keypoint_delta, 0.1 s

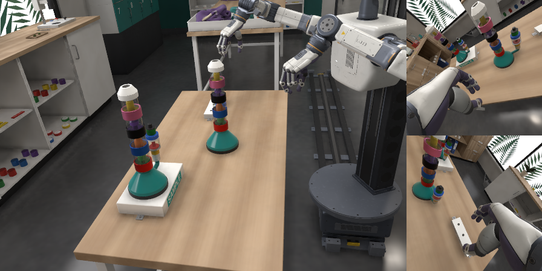R 84 456 1551, 0 100 0, -92 0 -40, 63, tips 14 8 124, 24 85 125, 6 86 126, -10 40 66, -22 39 59. L 264 474 1107, 0 100 0, 100 0 9, 18, tips 15 -30 125, 24 -63 126, 7 -63 126, -10 -40 66, -21 -39 60. Camera 756, -5 49 87, 99 10 0

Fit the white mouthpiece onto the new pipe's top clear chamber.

R506516521503500500494500498t500500500i500499500m500499500r500500500l501500499 L500500500504500500495500499t500500500m500499500r500500500l501500499
